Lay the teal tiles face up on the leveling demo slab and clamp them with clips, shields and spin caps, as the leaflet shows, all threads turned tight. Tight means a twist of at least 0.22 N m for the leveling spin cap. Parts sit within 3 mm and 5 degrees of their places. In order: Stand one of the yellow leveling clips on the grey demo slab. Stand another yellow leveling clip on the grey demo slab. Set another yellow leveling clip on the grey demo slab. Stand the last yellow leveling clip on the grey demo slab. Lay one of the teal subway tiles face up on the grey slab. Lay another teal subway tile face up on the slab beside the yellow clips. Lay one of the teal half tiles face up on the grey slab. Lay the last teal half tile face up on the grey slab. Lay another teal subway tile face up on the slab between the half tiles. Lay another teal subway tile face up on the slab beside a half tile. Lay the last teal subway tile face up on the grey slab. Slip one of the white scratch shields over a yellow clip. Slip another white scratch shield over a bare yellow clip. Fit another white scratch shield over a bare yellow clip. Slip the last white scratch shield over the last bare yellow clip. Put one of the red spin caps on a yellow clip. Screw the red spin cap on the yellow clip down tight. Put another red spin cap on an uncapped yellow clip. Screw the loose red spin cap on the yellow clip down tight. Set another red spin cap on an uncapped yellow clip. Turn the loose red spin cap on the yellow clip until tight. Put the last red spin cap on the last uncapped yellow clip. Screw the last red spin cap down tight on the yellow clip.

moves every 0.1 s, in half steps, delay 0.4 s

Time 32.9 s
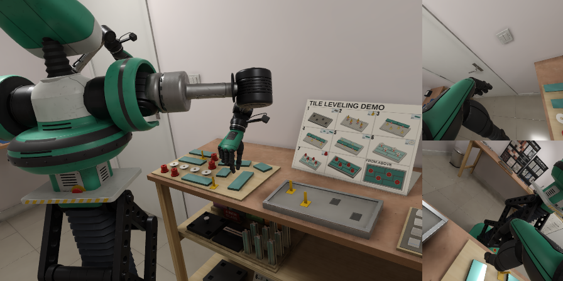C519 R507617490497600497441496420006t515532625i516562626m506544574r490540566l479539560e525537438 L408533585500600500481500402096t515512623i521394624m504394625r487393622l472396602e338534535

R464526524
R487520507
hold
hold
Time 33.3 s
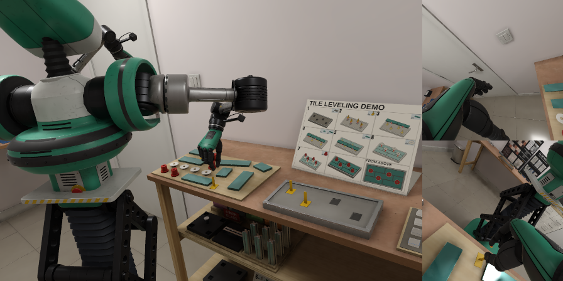C519 R489618503500600499443499418006t515532625i516562626m506544574r490540566l479539560e524544450 L407533585500600500481500402096t515512623i521394624m504394625r487393622l472396602e338534535

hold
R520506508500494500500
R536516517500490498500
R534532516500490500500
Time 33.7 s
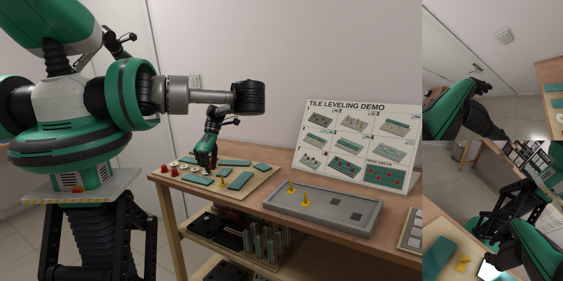C519 R487621505500600500443500418006t515532625i516562626m506544574r490540566l479539560e522547454 L408533585500600500481500402096t515512623i521394624m504394625r487393622l472396602e338534535

R516542507
R504542501
R500534500
R500520500
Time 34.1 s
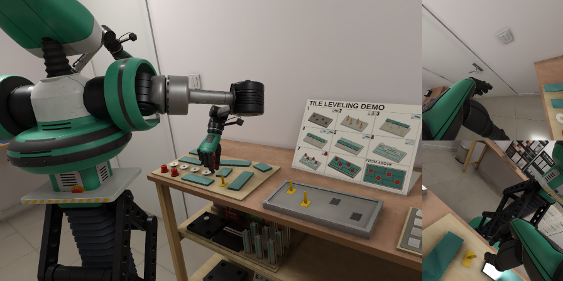C519 R491623507500600500447500415006t515532625i516562626m506544574r490540566l479539560e522548455 L407533585501600500481500402096t515512623i521394624m504394625r487393622l472396602e338534535

R500508500
hold
Rt500504500i500497500
Rt500506500i500494500
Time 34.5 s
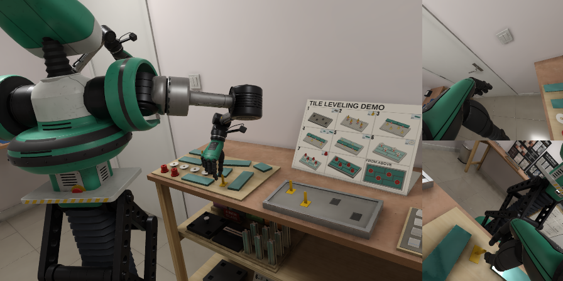C519 R492631507500600500448500415006t515532625i516562626m506544574r490540566l479539560e521551458 L408533585500600500481500402096t515512623i521394624m504394625r487393622l472396602e338534535

hold
Rt500505500i501494500
Rt500505500i501494500
Rt500505500i501494500
R500498500t500503499
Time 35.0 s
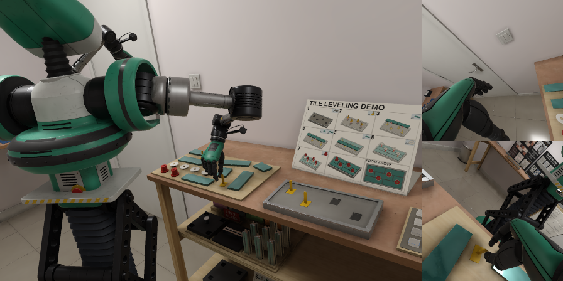C519 R492632507500600500448500415002t515535625i516559626m506544574r490540566l479539560e521551458 L408533585500600500481500402096t515512623i521394624m504394625r487393622l472396602e338534535

R500488500t500508497i501491497m500500498r500500499l500501498
R500476500t501507498i501493498m501500497r500500497l500500497
R500472500t500506499i500496499
R498474500t500505499i500499500m500500498r500501498l500500498
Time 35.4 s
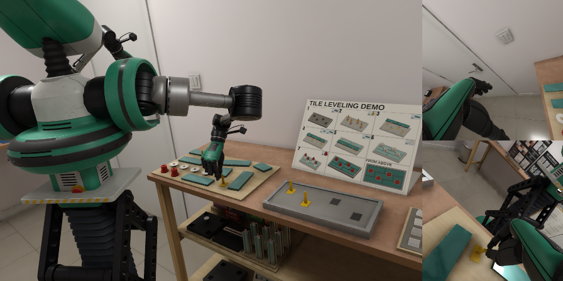C519 R492632507500600500448500415000t515540625i517553626m506544574r490540566l479539560e521551458 L408533585500600500481500402096t515512623i521394624m504394625r487393622l472396602e338534535

Ri500498499l500501500
R500494500t501506498i501497499
Rt501506498i501495498
Rm500500499r500500499l500500499
